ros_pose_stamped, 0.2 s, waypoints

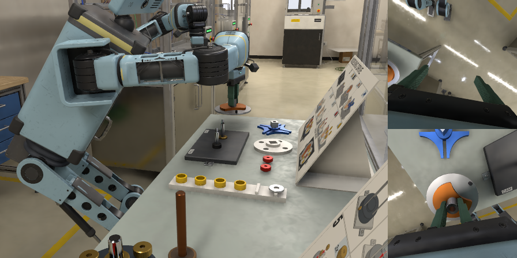R 520 -9 83, 0 1 -100, -52 -85 -1, 26. L 407 261 176, 0 1 -100, 0 100 1, 110. Base. Camera 310 -1318 422, 5 95 -32, 100 -5 -1
right_pose: {position: {x: 0.5200, y: -0.0087, z: 0.0830}, orientation: {x: -0.962, y: 0.272, z: 0.001, w: 0.004}}
right_gripper: {position: 0.0255}
left_pose: {position: {x: 0.4065, y: 0.2607, z: 0.1760}, orientation: {x: 0.001, y: -1.000, z: -0.004, w: 0.001}}
left_gripper: {position: 0.1100}
base: {forward: 0.0000, left: 0.0000, turn_left: 0.000}

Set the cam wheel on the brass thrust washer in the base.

right_pose: {position: {x: 0.5179, y: -0.0175, z: 0.1090}, orientation: {x: -0.979, y: 0.204, z: 0.002, w: 0.004}}
right_gripper: {position: 0.0137}
left_pose: {position: {x: 0.4064, y: 0.2606, z: 0.1760}, orientation: {x: 0.001, y: -1.000, z: -0.004, w: 0.000}}
base: {forward: 0.0000, left: -0.0001, turn_left: 0.000}
